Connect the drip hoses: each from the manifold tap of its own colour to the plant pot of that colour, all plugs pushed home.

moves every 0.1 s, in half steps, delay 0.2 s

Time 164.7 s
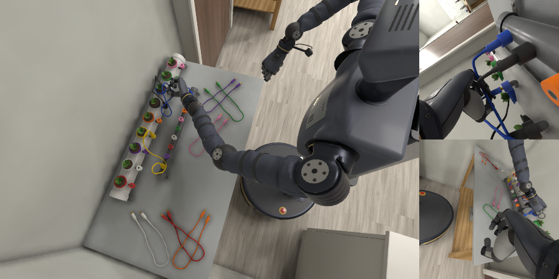C571 R562741411500600500429500430011t518528607i518566608m506544574r490541566l479539560e640650450 L436741403406517529470500405000t517462606i519448607m507456568r490460561l479460555e505697301

Lm500500497r500499498l500499498
hold
L500514494
Li504518488m500499498r500499498l500499499
hold
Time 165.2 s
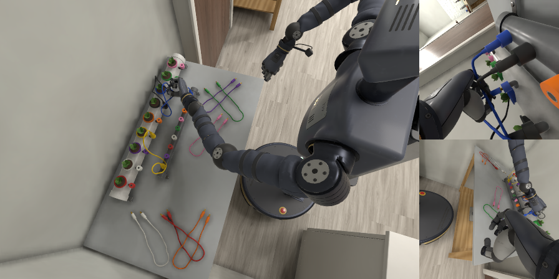C571 R562741411500600500429500430011t518528607i518566608m506544574r490541566l479539560e640650450 L436741403406517529470500405000t516462606i519448607m507456565r490459558l479459552e505697301

hold
Lt504481488i504518487r499499499
hold
L498516492t504482489i504517488
L498522490
L500528488
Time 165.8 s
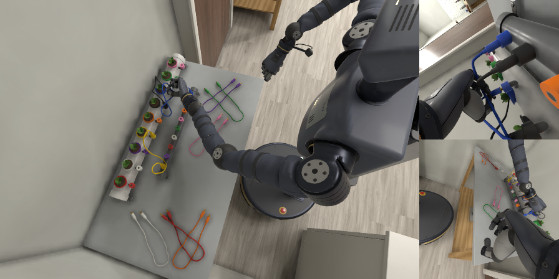C571 R562741411500600500429500429011t518528607i518566608m506544574r490541566l479539560e640650450 L436742403406517529470501405000t516462606i519448608m507455563r490458556l478458551e505697301

L502532488
L500536488t503486492i503514491r500499501l500501500
L496538492t503489494i503512493m500500501r500500501l500501501
Lt503492496i502509495m500500502r500500502l501501502
